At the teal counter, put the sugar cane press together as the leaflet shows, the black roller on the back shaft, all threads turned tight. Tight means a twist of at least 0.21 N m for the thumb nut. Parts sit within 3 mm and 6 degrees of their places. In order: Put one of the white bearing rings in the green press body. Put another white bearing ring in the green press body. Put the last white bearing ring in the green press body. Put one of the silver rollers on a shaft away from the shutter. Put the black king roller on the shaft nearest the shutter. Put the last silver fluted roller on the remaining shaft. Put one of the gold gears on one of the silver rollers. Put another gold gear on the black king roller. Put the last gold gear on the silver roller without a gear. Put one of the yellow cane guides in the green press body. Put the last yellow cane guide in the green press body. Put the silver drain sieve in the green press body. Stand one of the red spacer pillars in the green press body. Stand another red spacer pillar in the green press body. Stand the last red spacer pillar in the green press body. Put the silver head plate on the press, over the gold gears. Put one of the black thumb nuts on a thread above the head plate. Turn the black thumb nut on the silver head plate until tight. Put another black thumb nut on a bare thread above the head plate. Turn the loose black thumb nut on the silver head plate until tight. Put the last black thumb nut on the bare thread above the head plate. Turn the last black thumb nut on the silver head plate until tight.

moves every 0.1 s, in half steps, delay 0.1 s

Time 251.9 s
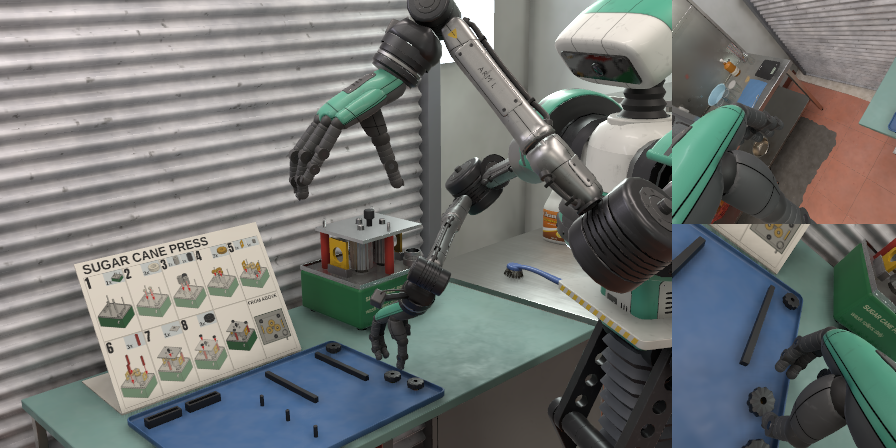C515 R520668626500600500447500585045t515517624i523576625m506577625r490540566l479539560e569595677 L501550492501600500598499519096t515512623i521394624m504394625r487393622l472396602e574559458

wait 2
R501516494
R502532489t500503500i500497500m500497500
R503540491500502500500t500505500i500495500m500495500
R501534496i500495500m500495500
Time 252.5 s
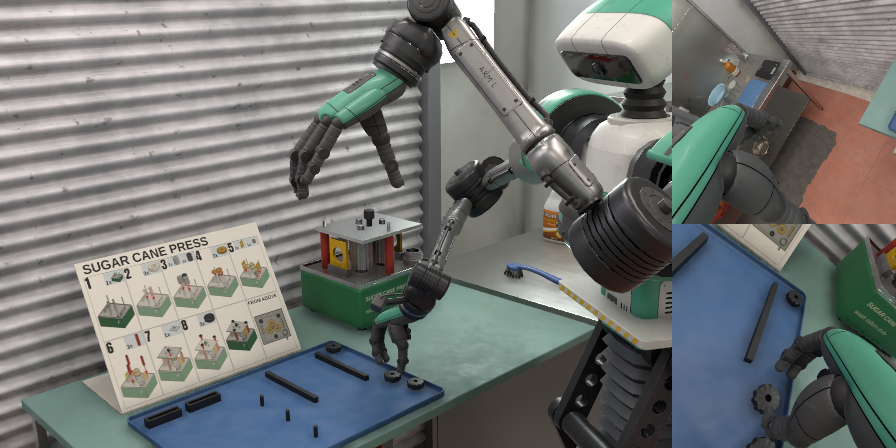C515 R520672624500600500447500585042t515518624i523575625m506576625r490540566l479539560e569598675 L501550492501600500598499519096t515512623i521394624m504394625r487393622l472396602e574559458

R500520500t500504500i500495500m500495500
R500508500t500503500i500495500m500495500
Rt500503500i500495500m500495500
Rt500504500i500495500m500495500
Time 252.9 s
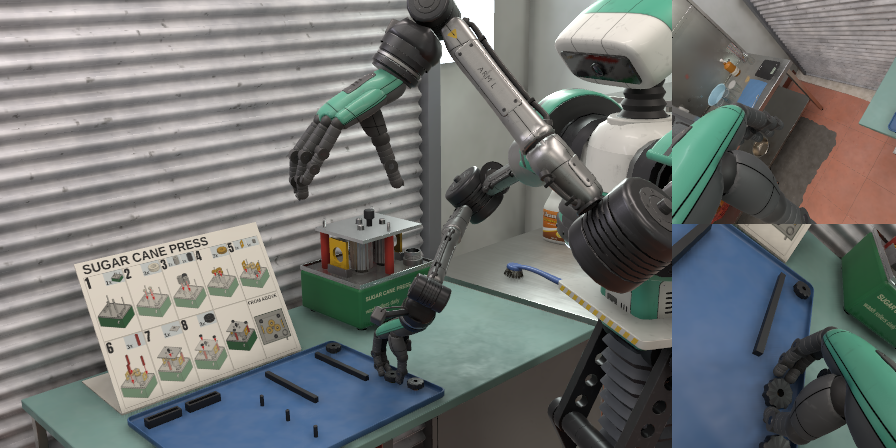C515 R520676624500600500448500585031t515523624i523569625m506569625r490540566l479539560e569599674 L501550492501600500598499519096t515512623i521394624m504394625r487393622l472396602e574559458

Rt500504500i500495500m500495500
Rt500499500i500499500m500495500
Rt500503499i500498499m500498499
Rt501509498i499496498m500497498r500500498l500500498
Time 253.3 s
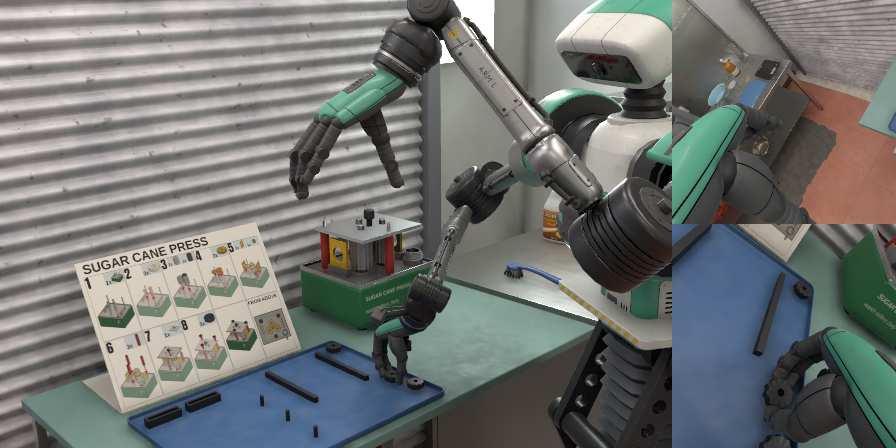C515 R520676624500600500448500585028t515523624i524566626m506565626r490540566l479539560e569599674 L501550492501600500598499519096t515512623i521394624m504394625r487393622l472396602e574559458

Rt501513497i499495499m500497498r500500497l501500497
R500488500t501509499i500497500m500498499
R499466504t500509498i500496499m500497499r500500497l501501497e496480511
R489448520500492500500i499495499r500500497
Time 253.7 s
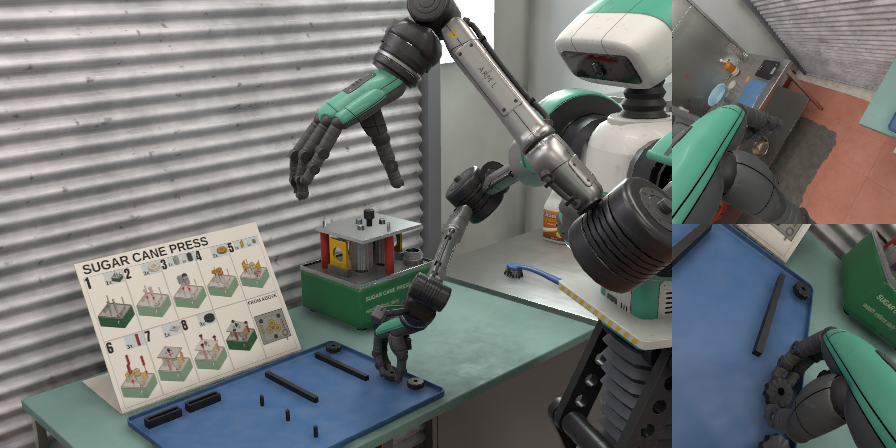C515 R520673624500600500448500585026t515525624i524566626m506566625r490540563l479539557e568597675 L501550492501600500598499519096t515512623i521394624m504394625r487393622l472396602e574559458

R474438547500480500500m500496498l500500498
R460436570500468500500r500500497l500500498
R452436582500462500500t501509498i499494498m500495498l500500498
R450440586500462500500t501510498r500501497l500501498
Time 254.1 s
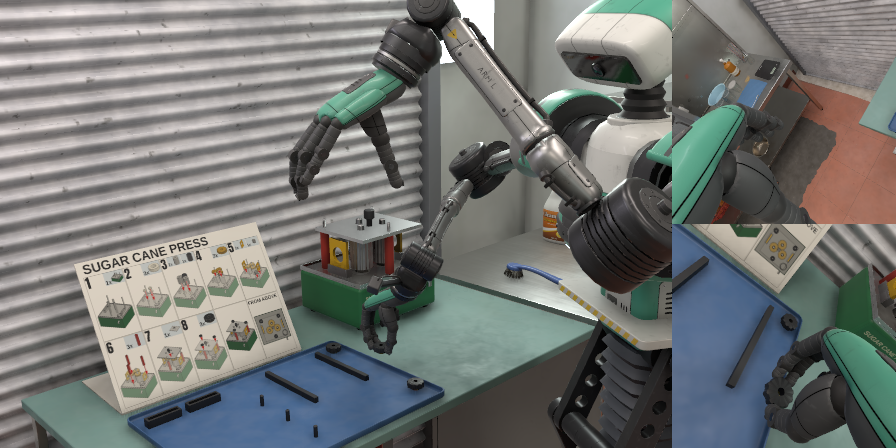C515 R513661636500600500432500574025t515525624i523566626m506566625r490540560l479540554e574583685 L501550492501600500598499519096t515512623i521394624m504394625r487393622l472396602e574559458

R450440586500462500500t501512497i499494498l500501498
R451438588500462502500l500501498
R453438590500460502500r499501498
R457440591500460500500l500501499
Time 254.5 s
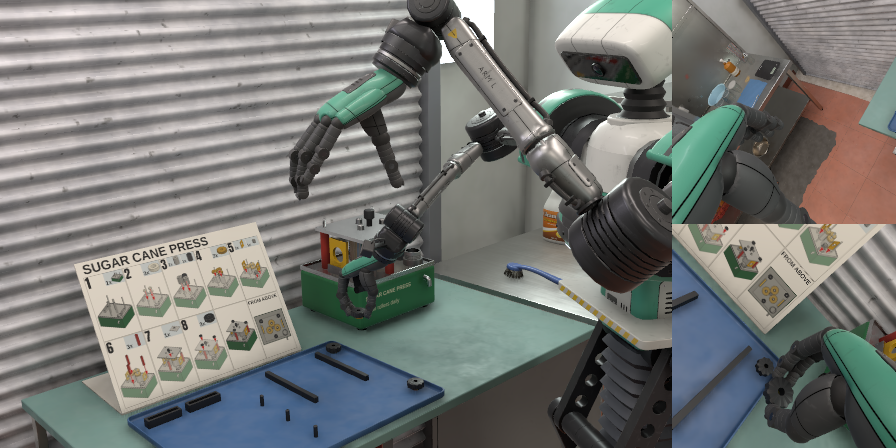C515 R503649654500600500415500553025t515526624i523566625m506565625r490541557l479541552e584565691 L501550492501600500598499519096t515512623i521394624m504394625r487393622l472396602e574559458

R460440593500460500500
R464438594500462500500r500502499
R468438595500462500500
R472438596500460500500
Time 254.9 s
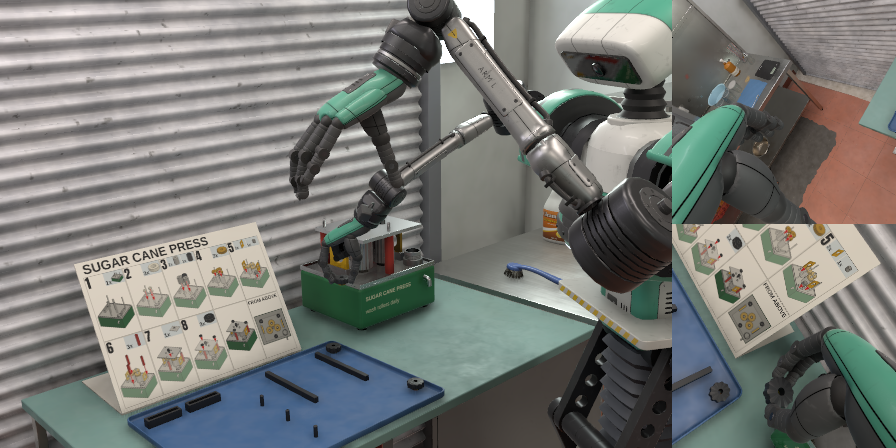C515 R495636673501600501404501528025t515526624i523566625m506565625r490543556l478542551e592554692 L501550492501600500598499519096t515512623i521394624m504394625r487393622l472396602e574559458

R477440598500460500500e524478500
R481438599500460502500
R485438600498460502500
R490438601500460500500
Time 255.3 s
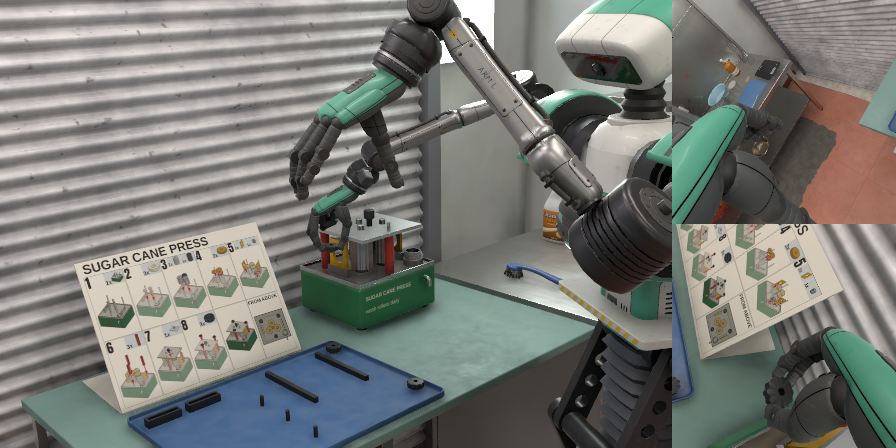C515 R491624693500600501400500501025t515526624i523566625m506565625r490543556l478542551e595551692 L501550492501600500598499519096t515512623i521394624m504394625r487393622l472396602e574559458

R491440599500460500500
R491440597500460500500
R491438599500460502500
R492450591500462502500
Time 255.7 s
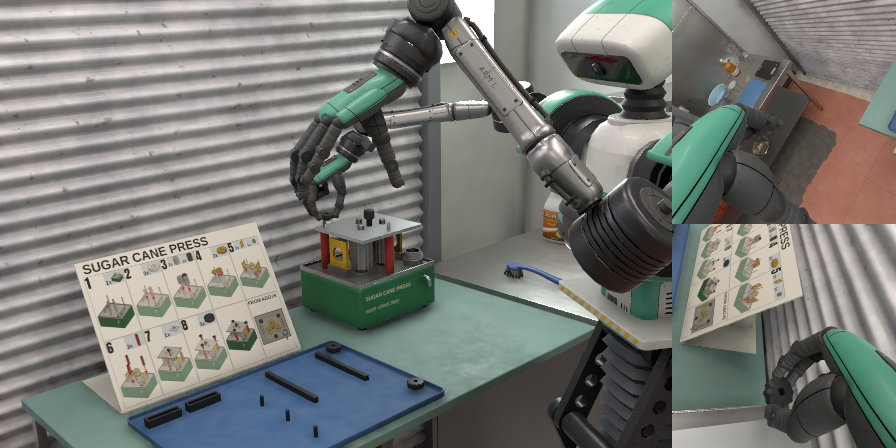C515 R489611714500600500403500474025t515526624i523566625m506565625r490543556l478542551e589558692 L501550492501600500598499519096t515512623i521394624m504394625r487393622l472396602e574559458

R496472578502470502500
R499494551502480500500
R500500524502490498500
hold
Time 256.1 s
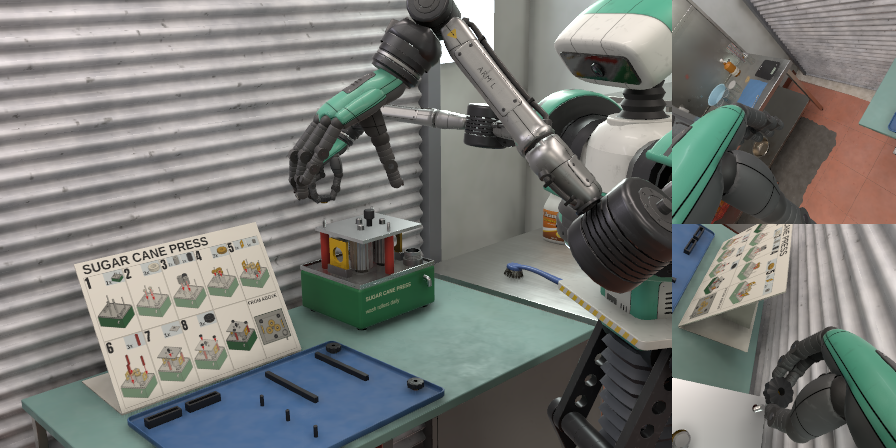C515 R488608725499600500409499459025t515526624i523566625m506565625r490543556l478542551e576565689 L501550492501600500598499519096t515512623i521394624m504394625r487393622l472396602e574559458

hold
hold
hold
hold
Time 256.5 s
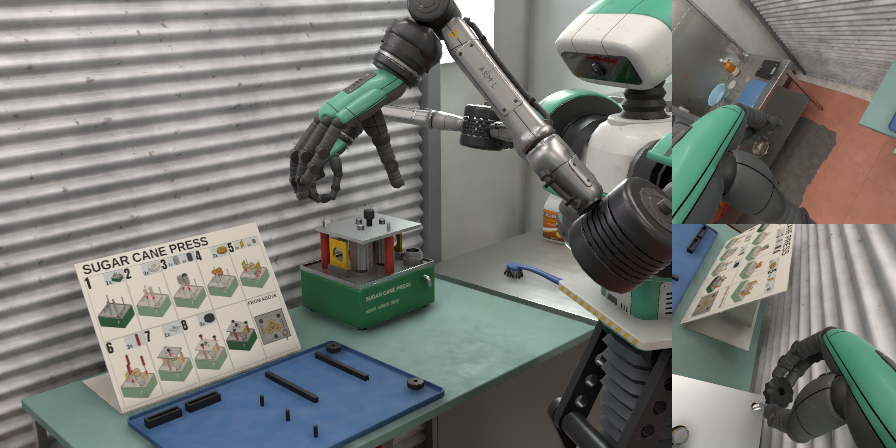C515 R488608725499600501409500459025t515526624i523566625m506565625r490543556l478542551e576565689 L501550492501600500598499519096t515512623i521394624m504394625r487393622l472396602e574559458

R500502502
hold
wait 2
R500510502t500511498
R501522504498500498500
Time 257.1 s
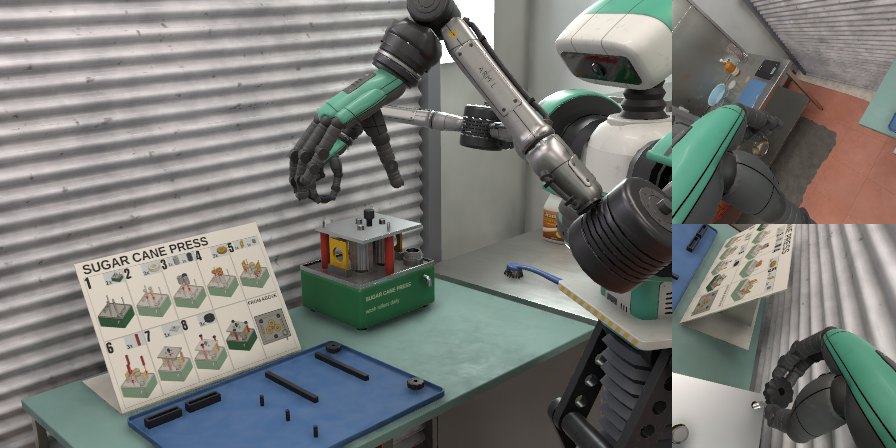C515 R488608725500600501409500459025t515526624i523566625m506565625r490543556l478542551e576566689 L501550492501600500598499519096t515512623i521394624m504394625r487393622l472396602e574559458

R499532504497500496500
R498532502
R498530502500500498500
R501526504500500498500
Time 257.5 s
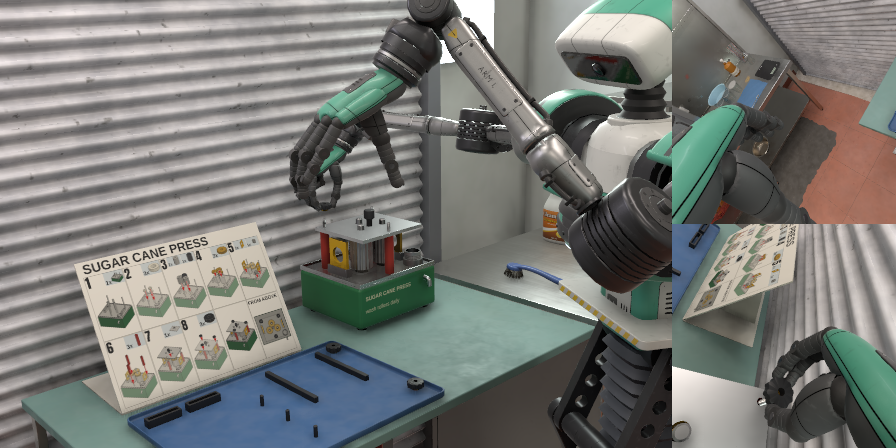C515 R488615726501600499409501459025t515526624i523566625m506565625r490543556l478542551e573568687 L501550492501600500598499519096t515512623i521394624m504394625r487393622l472396602e574559458

R498518502
R498510502
R496506501
R496506501
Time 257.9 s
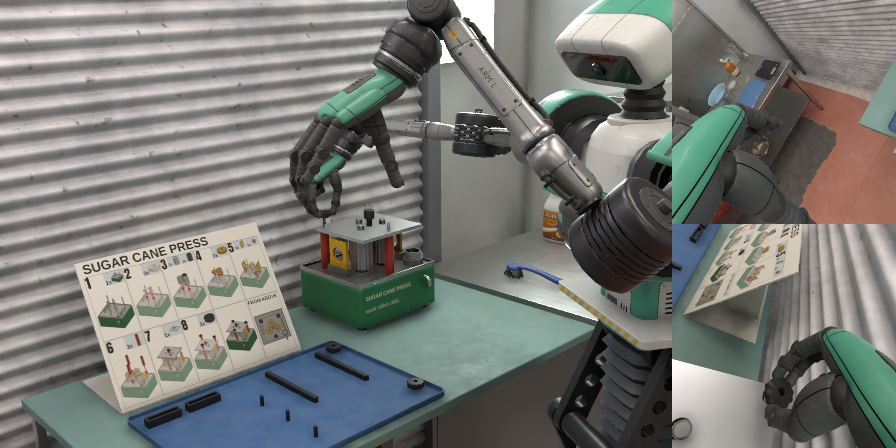C515 R488618726502600499409501459025t515526624i523566625m506565625r490543556l478542551e571569686 L501550492501600500598499519096t515512623i521394624m504394625r487393622l472396602e574559458

R496504501
R498504502
R500508500
R502510500
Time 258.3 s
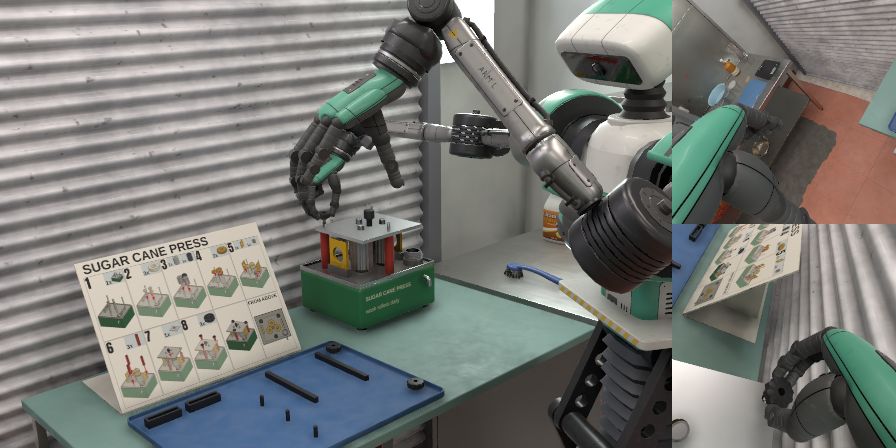C515 R488619726502600499409501459025t515526624i523566625m506565625r490543556l478542551e570569685 L501550492501600500598499519096t515512623i521394624m504394625r487393622l472396602e574559458

hold
R500508502
hold
hold
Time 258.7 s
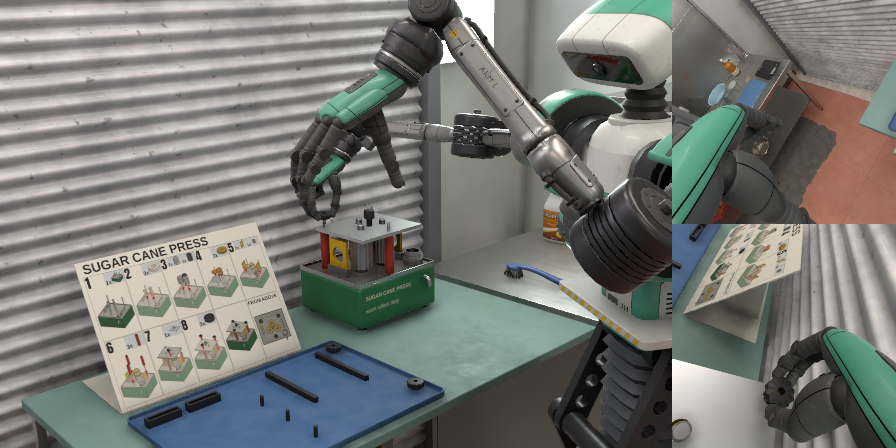C515 R488619726502600499409501459025t515526624i523566625m506565624r490543556l478542551e570570686 L501550492501600500598499519096t515512623i521394624m504394625r487393622l472396602e574559458

R498504502
R496500503
hold
R498502498
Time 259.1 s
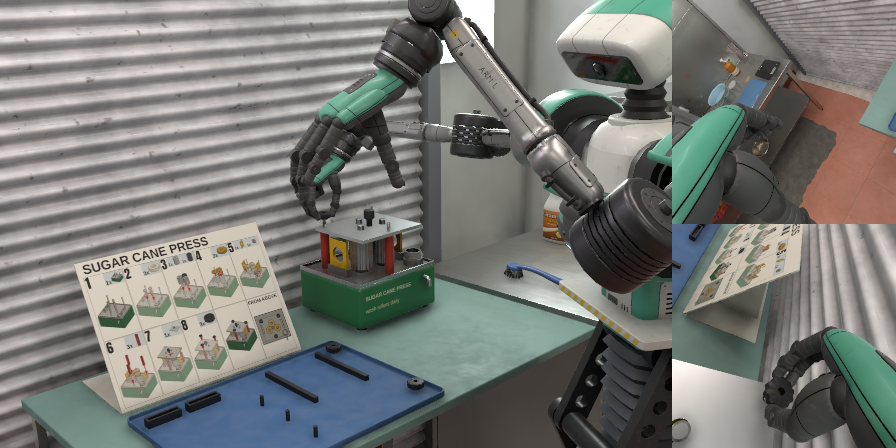C515 R488619726502600499409502459025t515525624i523566625m506565625r490543556l478542551e569569685 L501550492501600500598499519096t515512623i521394624m504394625r487393622l472396602e574559458

R499502496
R501502496
R504502497
R504502499
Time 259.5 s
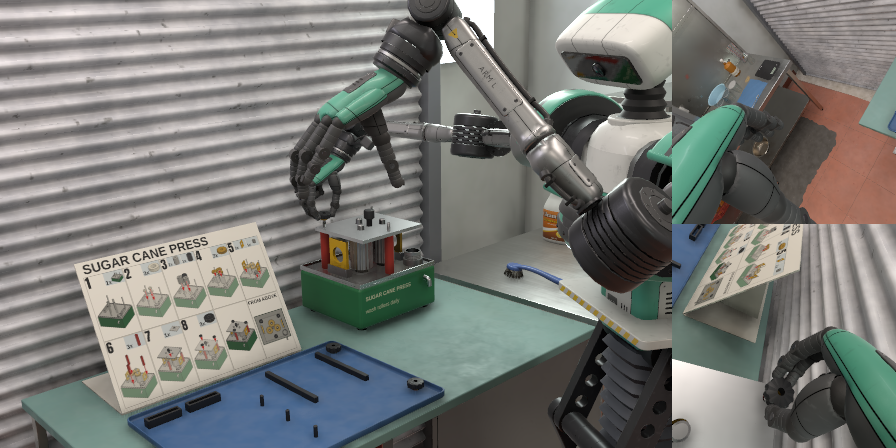C515 R488619726502600499409502459025t514525624i523565625m506565625r490543556l478542551e571569686 L501550492501600500598499519096t515512623i521394624m504394625r487393622l472396602e574559458

R502500502
R501500504
R499500504
R499500504
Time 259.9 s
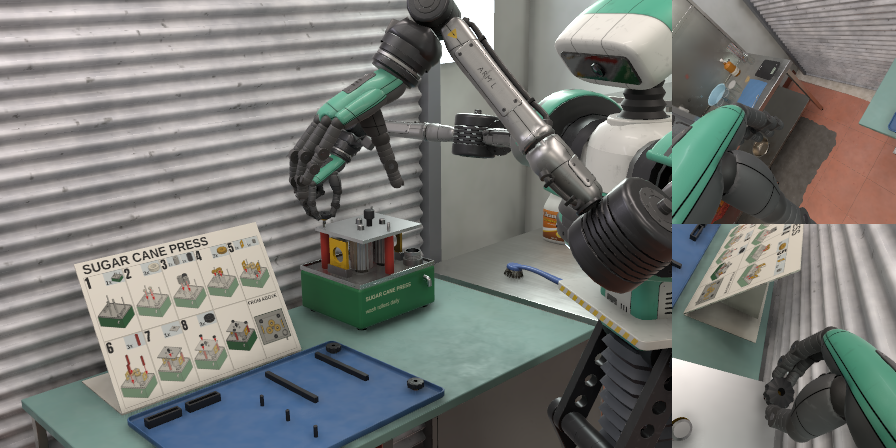C515 R488619726502600499409502459025t514526624i523565625m506566625r490543556l478542551e570569686 L501550492501600500598499519096t515512623i521394624m504394625r487393622l472396602e574559458

R496498501
hold
R500504498t501512497i500494499m500496500
R502506498
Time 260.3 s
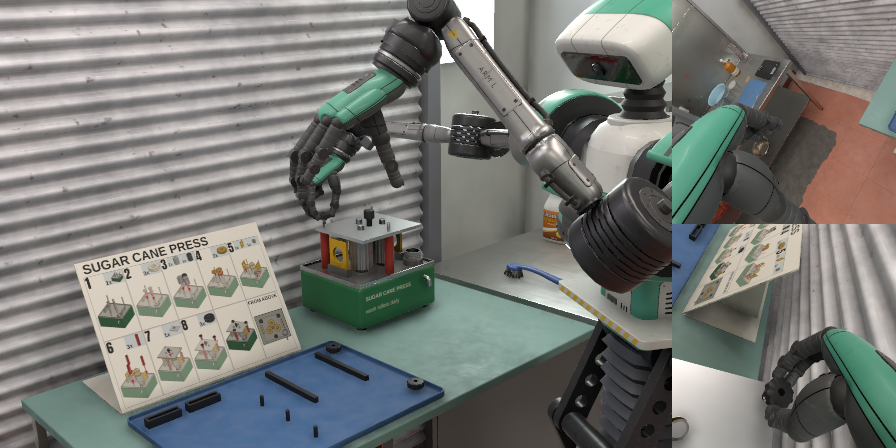C515 R488619727502600499409502459025t514525624i523565625m506565625r490543556l478542551e569570685 L501550492501600500598499519096t515512623i521394624m504394625r487393622l472396602e574559458

hold
hold
R500500498m500494498
hold
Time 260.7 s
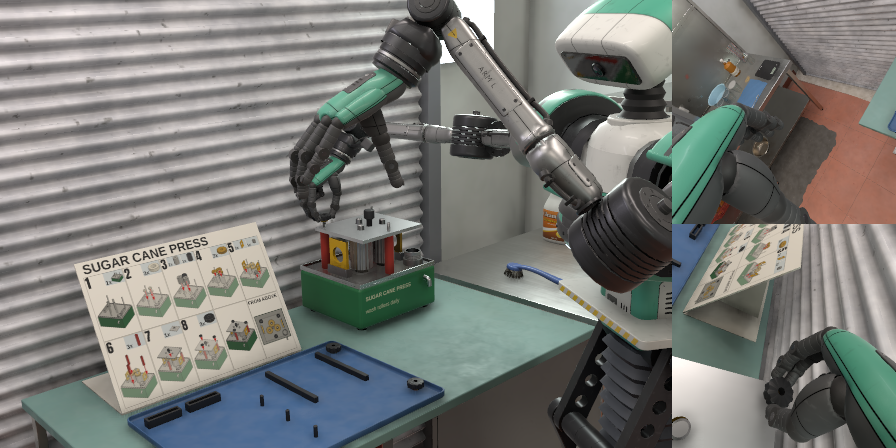C515 R488620727502600499409502459025t514526624i524566626m506566626r490543556l478542551e570570686 L501550492501600500598499519096t515512623i521394624m504394625r487393622l472396602e574559458

hold
R500506500498500502500
R502512500499500506500
R502516498501500506500
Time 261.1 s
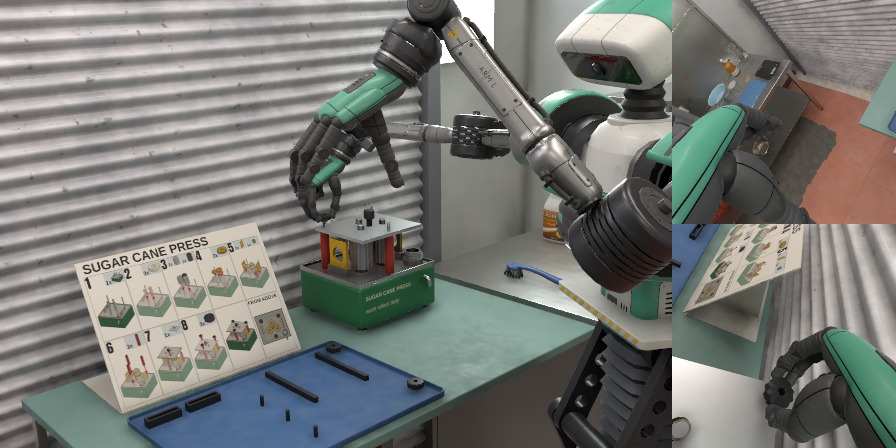C515 R488621727501600499409500459025t514526624i524565626m506566626r490543556l478542551e571570686 L501550492501600500598499519096t515512623i521394624m504394625r487393622l472396602e574559458

R502512498501500506500t503512497m500495498
R502508498
hold
hold
